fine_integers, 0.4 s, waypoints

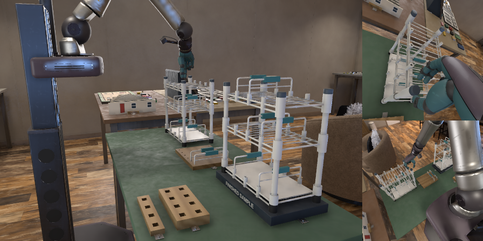R 547 60 377, 0 0 -100, 39 92 -1, 34, tips 16 22 124, 24 72 126, 6 72 126, -10 41 62, -22 39 57. Base. Camera 83 -1282 481, 31 92 -23, 95 -32 -1
54709,5951,37653,-6230,-30790,80,3434,1557,2217,12396,2397,7150,12558,588,7152,12551,-982,4089,6210,-2167,3903,5654,0,0,0

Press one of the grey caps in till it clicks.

54715,5914,37500,-6225,-30789,83,2503,1457,2615,12494,2397,6550,12558,588,6651,12551,-979,3980,6564,-2067,3905,5886,-6,-5,0
